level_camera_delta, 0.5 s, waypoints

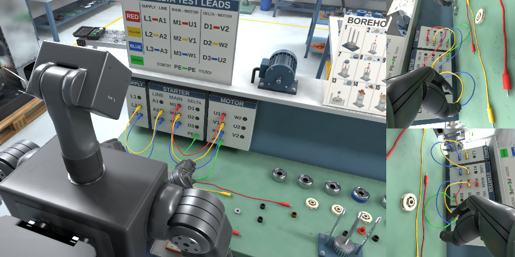R 12 776 733, 54 76 35, -37 -16 92, 12, tips 13 22 104, 13 57 105, 5 36 62, -8 34 55, -18 33 50. L -272 776 846, -9 75 65, -93 17 -32, 12, tips 13 -22 104, 13 -56 105, 5 -37 62, -8 -34 55, -18 -33 50. Base. Camera 889, 1 61 79, 100 -2 0

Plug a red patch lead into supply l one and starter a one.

R640564375497571499499t500499500i500500500m500500499r500500500l500500500 L519560450500447499501t500501500i500500500m500500500r500500499l500500500 B500500500
